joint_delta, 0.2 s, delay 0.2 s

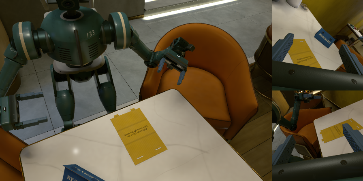R joints 34 38 -3 102 -55 87 -41, 422 -171 994, -7 99 -10, 99 6 -14, 97. L joints -9 36 50 129 -78 72 -3, 382 344 980, 77 -62 -14, -51 -74 43, 93. Torso joints 251. Base. Camera 963 -33 1578, -65 25 -72, 32 95 5

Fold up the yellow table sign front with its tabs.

R552431359496367461474446 L498602309556284463725446 B500500500
